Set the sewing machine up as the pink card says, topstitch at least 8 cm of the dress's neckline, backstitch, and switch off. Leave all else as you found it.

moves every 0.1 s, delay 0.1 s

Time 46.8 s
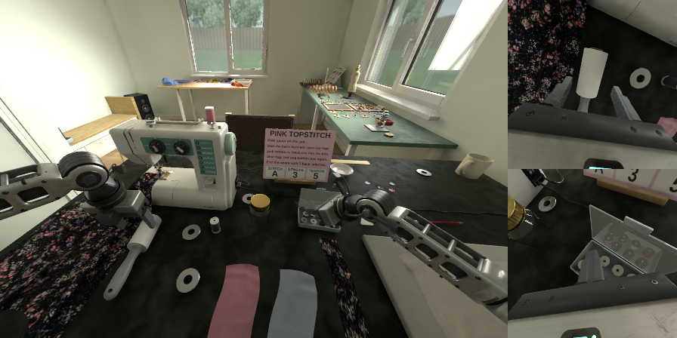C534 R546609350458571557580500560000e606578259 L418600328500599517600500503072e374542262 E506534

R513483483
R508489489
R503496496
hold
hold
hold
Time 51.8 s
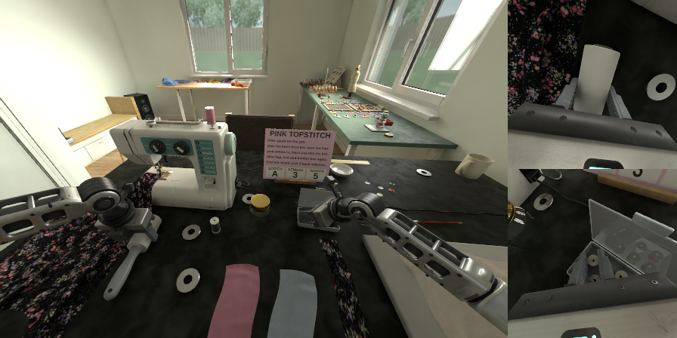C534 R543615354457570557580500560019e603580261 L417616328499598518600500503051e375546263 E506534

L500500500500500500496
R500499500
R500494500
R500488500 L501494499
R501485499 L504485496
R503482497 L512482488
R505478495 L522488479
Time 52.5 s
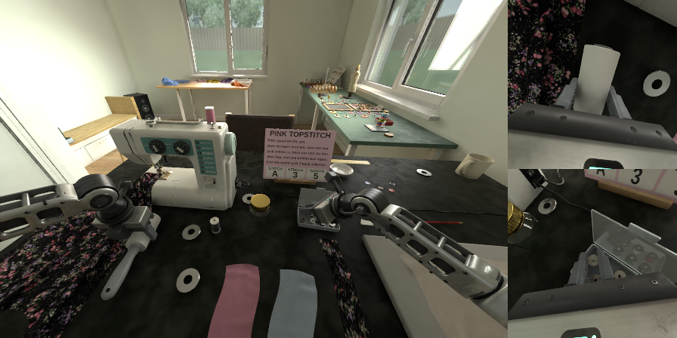C534 R543610353457571556580500560019e604579261 L418612327499598518600500503051e375545262 E506534

R504480495 L528496472
R502489497 L531500469
L527504473
L519510481
L510514490
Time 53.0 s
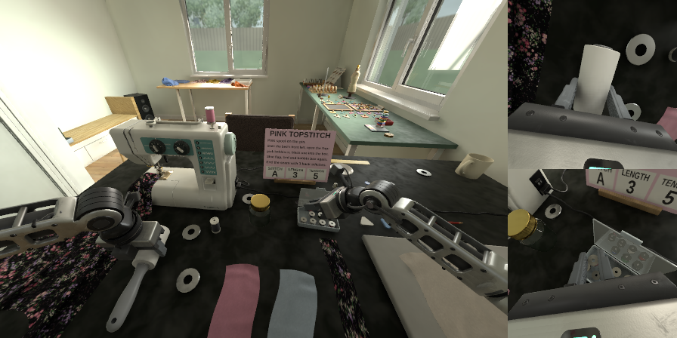C534 R545604352457571557580500560019e607576261 L432611313499598518600501503051e374545262 E506534

L504513496
L501509499
hold
hold
R505483492 L500501500499500500521
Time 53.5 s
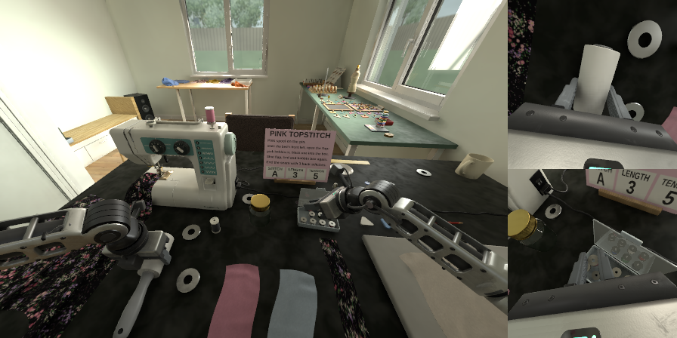C534 R545604352457570557580500560019e607576261 L434616311499598518600500503051e375548263 E506534

R506464484499501500500
R494453485
R477452490 L500498500
R464450494500500500500 L500486501
R458450495 L499472501501500500500
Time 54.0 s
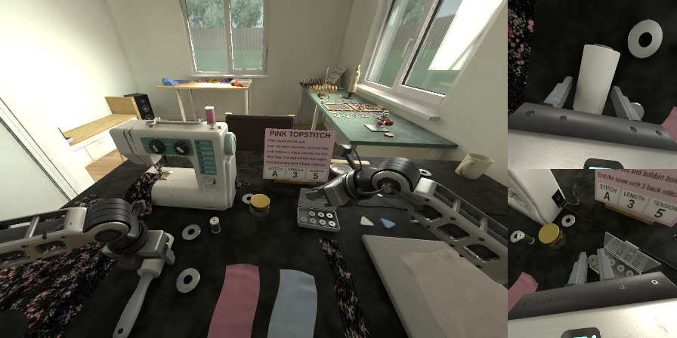C534 R540584346458571556580500560019e609571263 L434615311499599517600500503072e375548263 E506534

R456450496 L498465505503500500500
R456450496 L496467512506501500500
R456451498 L490474530514501500500
R456453500 L483479549524501500500
R455458504500501500500 L480481559529502500500
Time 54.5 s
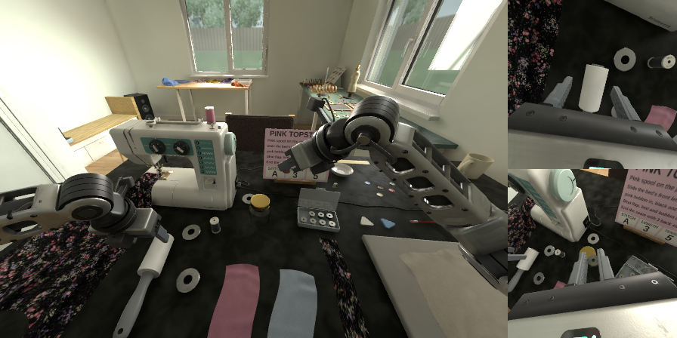C534 R517557344458571556580500560019e594562284 L431600321499595532600500502072e374543261 E506534

R454464509 L479481560530502500500
R453471516 L479480560531502500500
R452476522501501500500 L481481555529502500500
R451482527 L488488534518501500500
R450486532501501501500 L496496513507500500500
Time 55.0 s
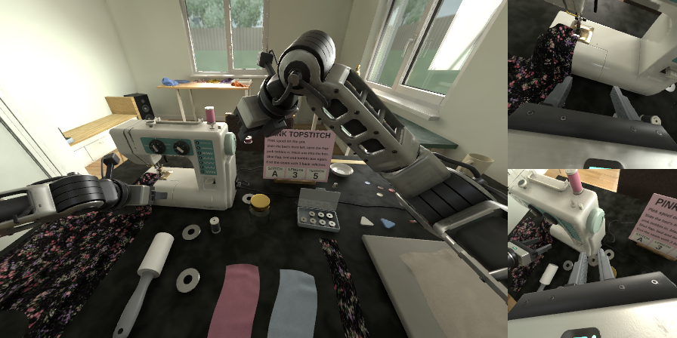C534 R492541352459571557581500558019e571546299 L420590350501567574600500499072e372540256 E506534

R450490534 L500499502502500500500
R451491535501501501500
R456492531
R462493527501501500500
R468497524
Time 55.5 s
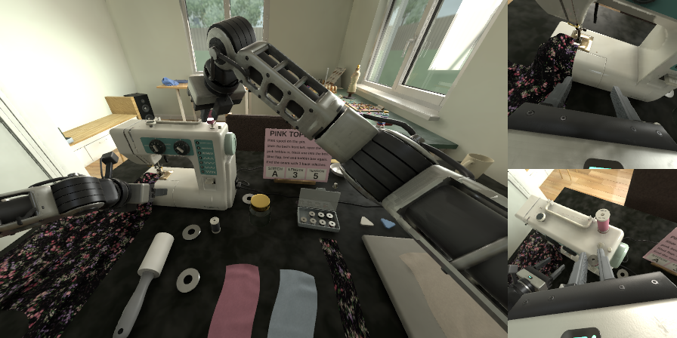C534 R467536368460571558582500557019e544532301 L420589352501565576600500499072e372541257 E506534

R476506518
R485514512
R494517507
R499517503
R501513501
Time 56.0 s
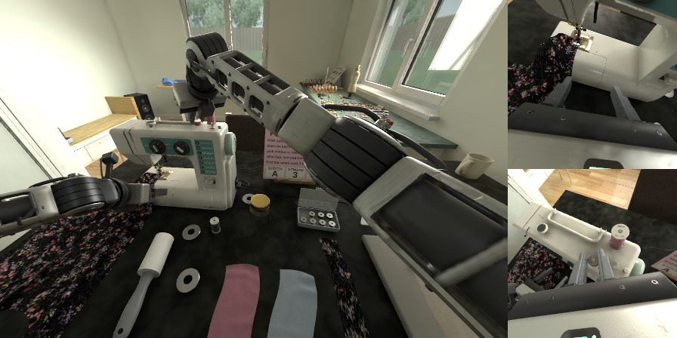C534 R457540375460571558582500557019e528526296 L420589351501565576600500499072e372541257 E506534

R501509500
hold
R501502500499501500500
hold
R500501501
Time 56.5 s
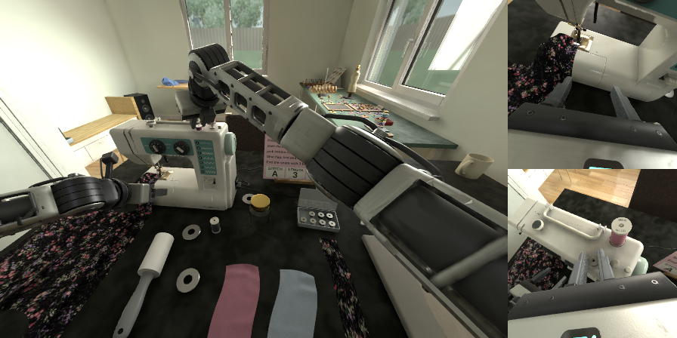C534 R458543375460571558583500556019e530529297 L420589352501564576600500499072e372541257 E506534

R500501501500500500500
hold
hold
R500501500500500500510 L500511510500500500460
R500501500500500500508 L501521519500500500460
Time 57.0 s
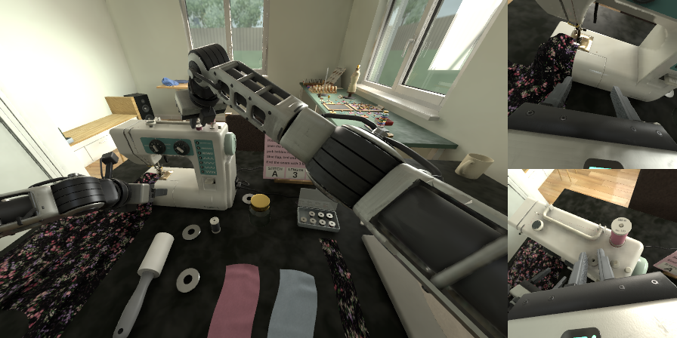C534 R457543375460571558583500556019e529529297 L420589352501564577600500499071e372541257 E506534

L503526522500500500460e508516519
L502522520501500500468
L502517518
R501498499 L501514515
R504491495 L501510511
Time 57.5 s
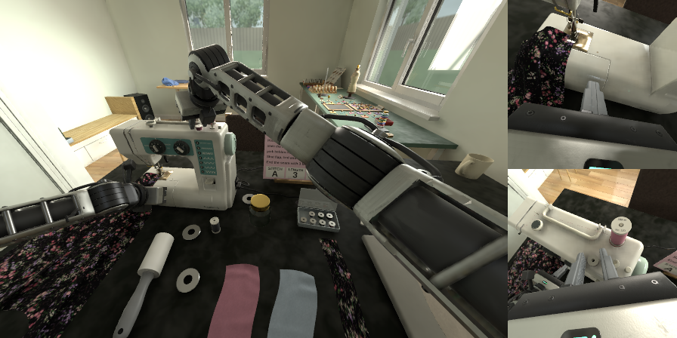C534 R458544375460571558583500556027e530529297 L421601363501564577600500498000e376548265 E506534

R510484490e518495505 L500507508
R521481480500499500500e534501509 L494504505
R531484472 L487503505
R537485467499499500500 L480503505
R539484464499498500500 L479503506
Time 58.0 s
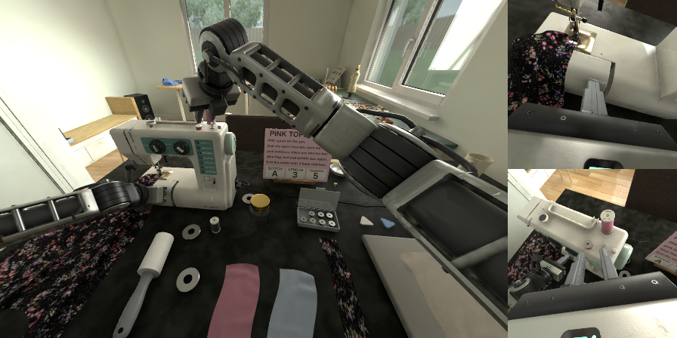C534 R468535365460570559582500557027e542530301 L418602365502564577600500498000e377550267 E506534

R542483463 L479503506
R542483463499498499500 L480503506
R529488474 L480503506
R513495489 L480503506
L479503506
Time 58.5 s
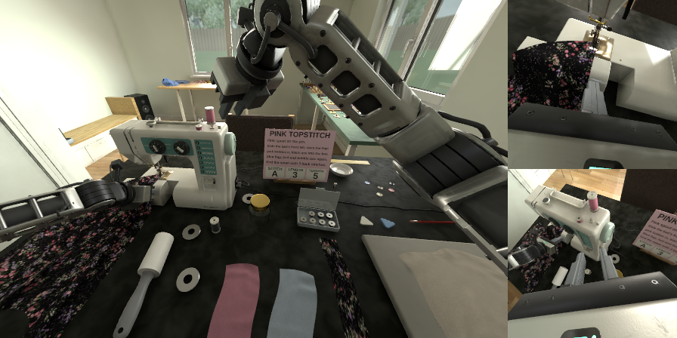C534 R486527348458571557581500559027e564532302 L408602366501564577600500498000e375547264 E506534

R499501502 L480503506
L481503506
L480503506
L480503506
L480503506
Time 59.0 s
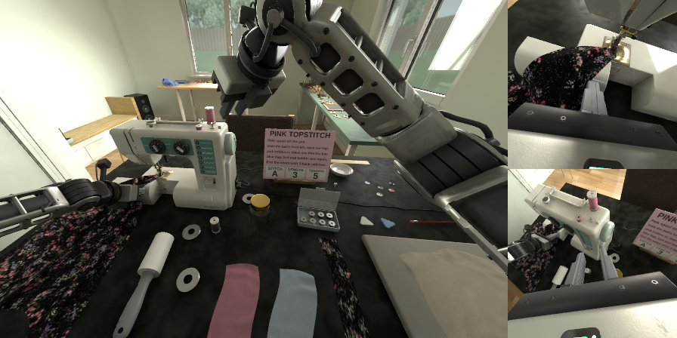C534 R486527348459571557581500559027e564532301 L398602367501564577600500498000e374545261 E506534

L480503506
L481503506
L486500501
L492495495
L496491489
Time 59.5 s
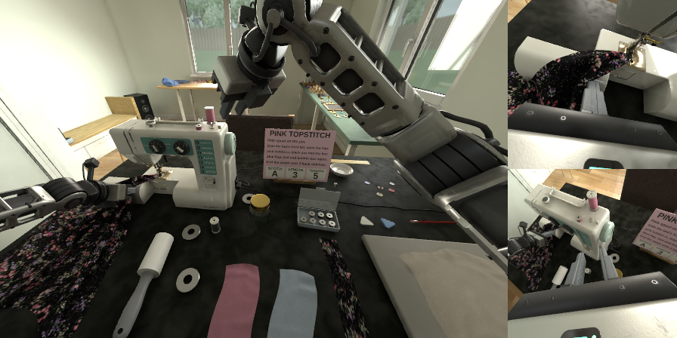C534 R486527348459571557581500559027e564532301 L390602367502564577600500498000e373543259 E506534

L498488486
L499491490
L500496496
hold
hold
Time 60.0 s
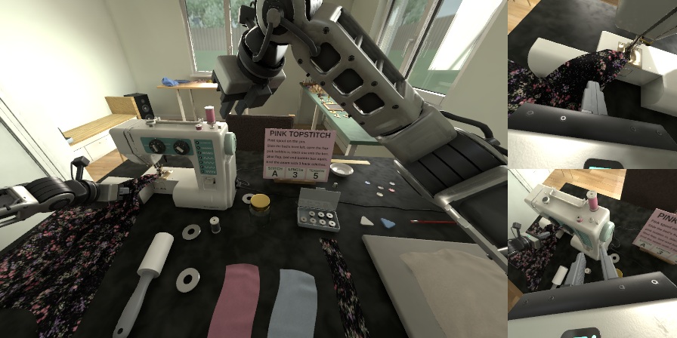C534 R486527348459571557581500559027e564532301 L389598363501564577600500499000e372539255 E506534

hold
hold
hold
L504495497498484483520
L509491495496469466500
L512489494495462459500
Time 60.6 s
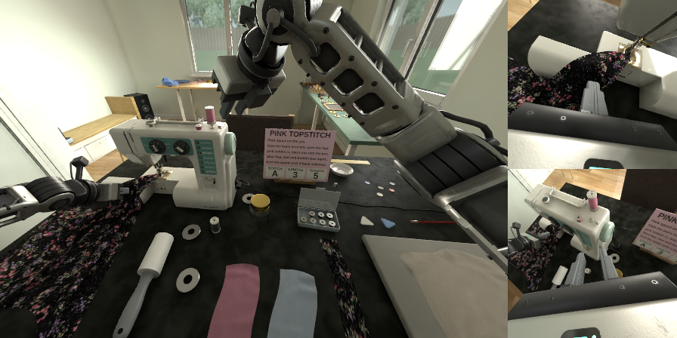C534 R486527348459571557581500559027e565532301 L390598362501565576599491507013e372539254 E506534

L513490495495462458500
L513490496495462458500
L513492497495461459500
L514496500495459460500
L513500504494458462500
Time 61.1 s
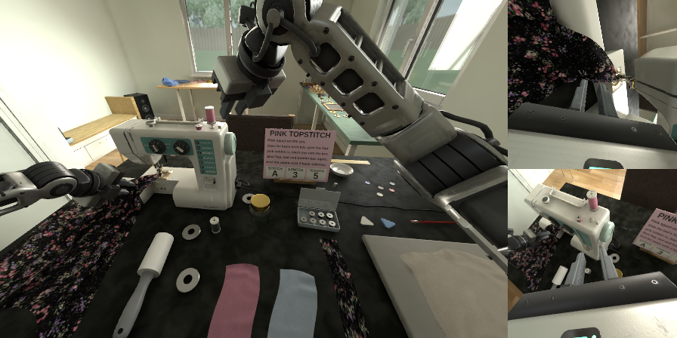C534 R486527348459571557581500559027e565532301 L396592360501571570542436565020e372539255 E506534

L513506509493457464500
L513511513491455466500e511515528
L514515515490455467500e514517531
L515516515490455468500e516516531
L515516515490454468500
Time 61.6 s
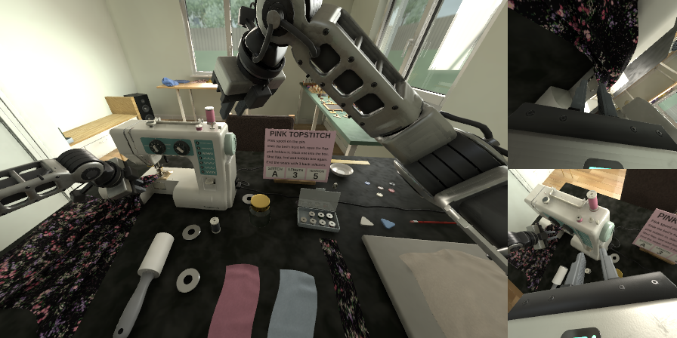C534 R486528348459571557581500559027e565532301 L403596365498581558444451566020e376546266 E506534

L515515516490456469500
L512514516492465475500
L509512515495476483500
L505511514498488491500
L503509513499496497500
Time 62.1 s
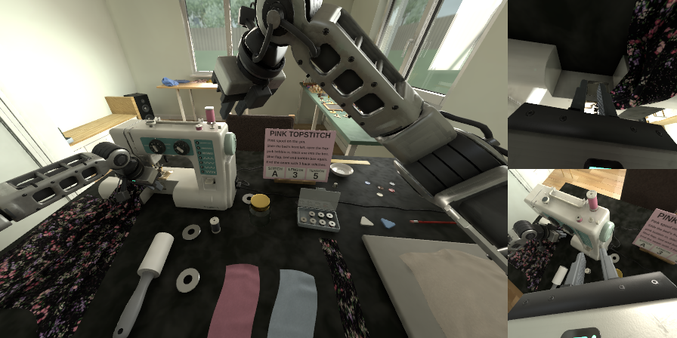C534 R486528348459571557581500559027e565532301 L410604373504589545401497514020e386553280 E506534

L501506510
L500502507
L500500504
hold
hold
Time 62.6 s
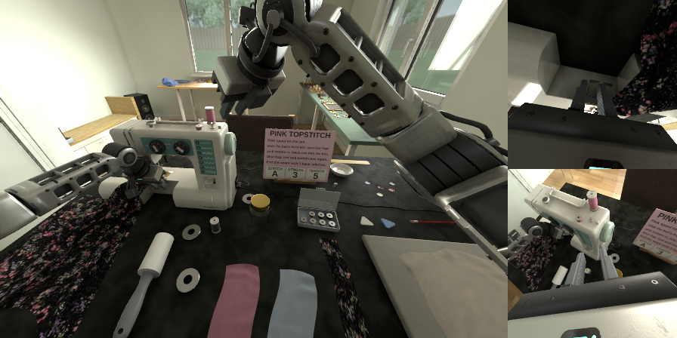C534 R486527348459571557581500559027e565532301 L411607378505590544401500511020e389555284 E506534

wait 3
L495500501
L491499501
L488499502
L489500502
L493498502
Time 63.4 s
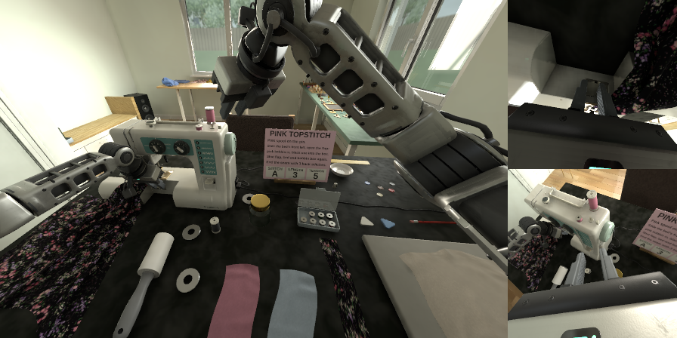C534 R486528348459571557581500559027e565532301 L408606378505590544401500511020e389555283 E506534

L498497501
L500496502501499500500
L500496502
L500496502
hold
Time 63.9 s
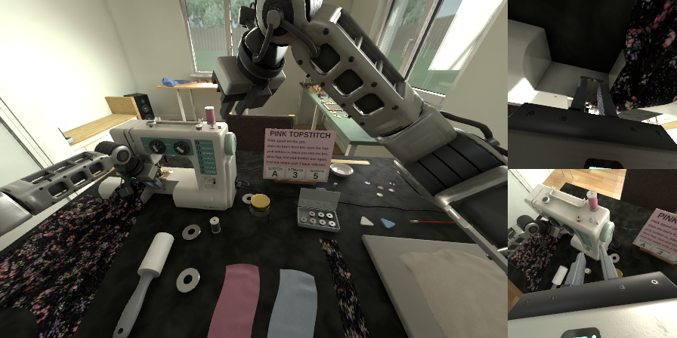C534 R486527348459571557581500559027e565532301 L406605378505590544400500510020e389555283 E506534

hold
L501499502
L501499502501500500487
hold
hold
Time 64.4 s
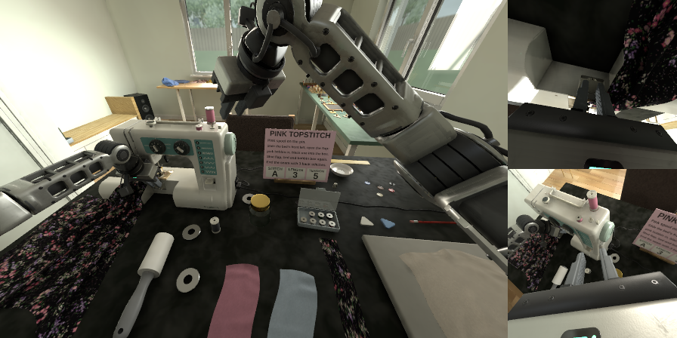C534 R486527348459571557581500559027e565532301 L406605378505590544400500510016e389555283 E506534

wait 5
L500500498
L498501480
L496503462
L497501468
L499500487
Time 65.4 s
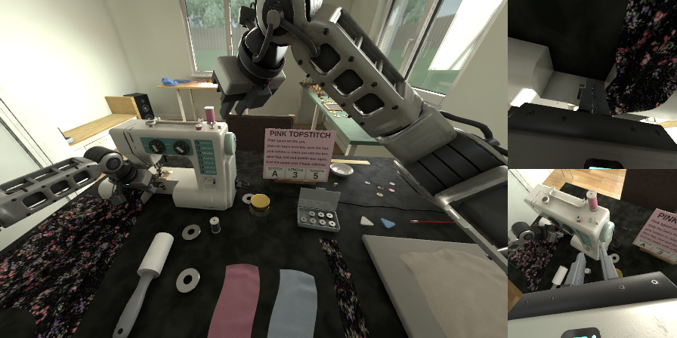C534 R486527348459571557581500559027e565532301 L405605369504589545400500510004e383553276 E506534

hold
hold
hold
L500495500507516515518
L500491501515532529500
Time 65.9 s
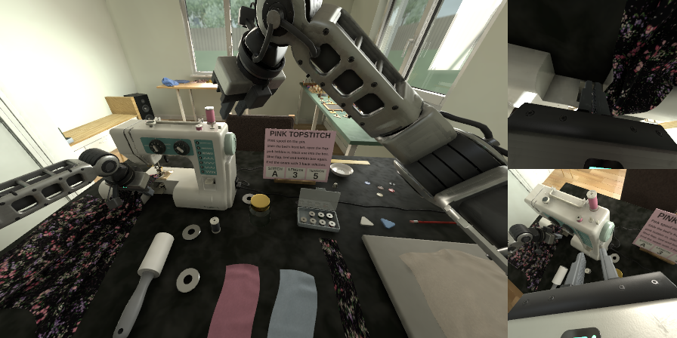C534 R486528348459571557581500559027e565532301 L405605367504589546401498512005e381552274 E506534

L501488500518540536500
L502488500517540536500
L504488501517539536500
L505489502517538537500
L505491502516536539500
